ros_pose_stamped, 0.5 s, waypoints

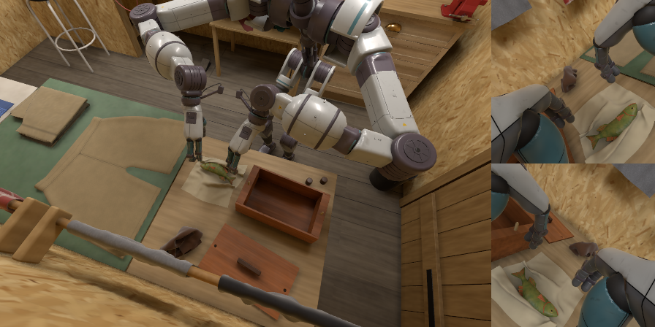R 667 -67 932, 0 0 -100, 86 51 0, 92, tips 22 3 153, 30 115 154, 6 117 154. L 614 89 929, 0 0 -100, -100 -9 0, 93, tips 22 -4 153, 30 -116 156, 6 -118 155. Camera 974 356 1690, -40 -27 -88, -59 81 2
right_pose: {position: {x: 0.6675, y: -0.0670, z: 0.9315}, orientation: {x: 0.495, y: 0.869, z: 0.002, w: 0.001}}
right_gripper: {position: 0.0923}
right_thumb: {thumb_x: 0.0217, thumb_y: 0.0034, thumb_z: 0.1531}
right_index: {index_x: 0.0295, index_y: 0.1151, index_z: 0.1544}
right_middle: {middle_x: 0.0063, middle_y: 0.1170, middle_z: 0.1541}
left_pose: {position: {x: 0.6143, y: 0.0892, z: 0.9294}, orientation: {x: -0.738, y: 0.675, z: 0.000, w: 0.002}}
left_gripper: {position: 0.0927}
left_thumb: {thumb_x: 0.0216, thumb_y: -0.0039, thumb_z: 0.1534}
left_index: {index_x: 0.0299, index_y: -0.1163, index_z: 0.1559}
left_middle: {middle_x: 0.0060, middle_y: -0.1177, middle_z: 0.1547}

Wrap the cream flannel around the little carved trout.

right_pose: {position: {x: 0.6482, y: -0.0600, z: 0.9186}, orientation: {x: 0.480, y: 0.877, z: -0.004, w: -0.002}}
right_gripper: {position: 0.0540}
right_thumb: {thumb_x: 0.0217, thumb_y: 0.0231, thumb_z: 0.1531}
right_index: {index_x: 0.0295, index_y: 0.0952, index_z: 0.1544}
right_middle: {middle_x: 0.0053, middle_y: 0.0962, middle_z: 0.1541}
left_pose: {position: {x: 0.5955, y: 0.0884, z: 0.9155}, orientation: {x: -0.738, y: 0.675, z: -0.004, w: 0.005}}
left_gripper: {position: 0.0586}
left_thumb: {thumb_x: 0.0213, thumb_y: -0.0224, thumb_z: 0.1534}
left_index: {index_x: 0.0300, index_y: -0.1016, index_z: 0.1549}
left_middle: {middle_x: 0.0060, middle_y: -0.0971, middle_z: 0.1547}
